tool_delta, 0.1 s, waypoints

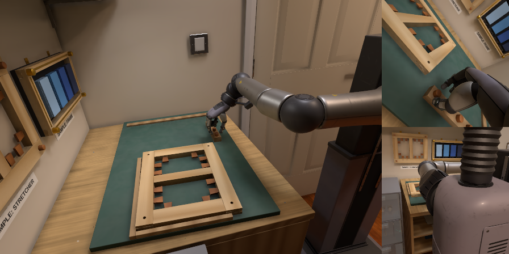R 66 396 704, 0 100 0, -99 0 -16, 13, tips 12 21 104, 13 57 105, 6 37 62, -9 34 56. Base. Camera 449, -4 46 88, 100 8 0

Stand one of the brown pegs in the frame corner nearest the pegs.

R500500506500500500499t500500500i500500500m500500499r500500500 B500500500
